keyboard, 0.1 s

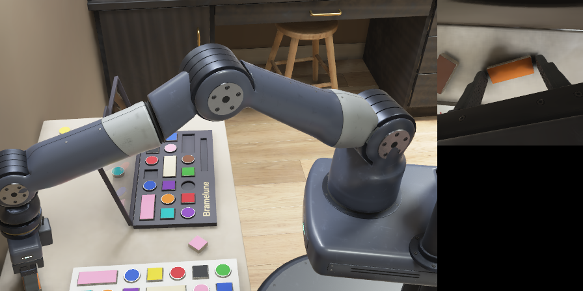R -339 764 568, -11 99 -5, -41 0 91, 77. Base. Camera 781, -1 64 77, 100 1 0

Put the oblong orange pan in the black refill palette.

> x14
